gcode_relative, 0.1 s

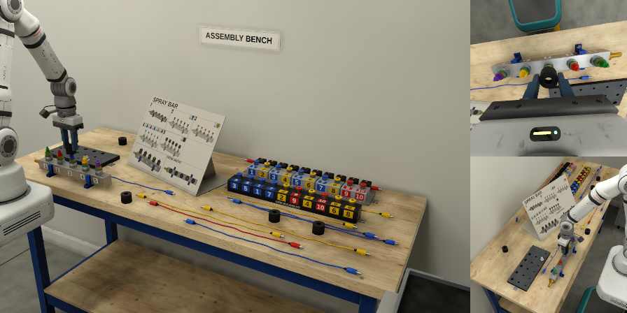R 407 71 133, -1 0 -100, 6 100 0, 36. Base. Camera -716 -1198 741, 82 43 -38, 47 -88 1

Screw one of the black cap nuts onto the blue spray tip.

G91 G1 X0.4 Y0.3 Z-6.5 A0.0 B0.0 C0.0 S27.9
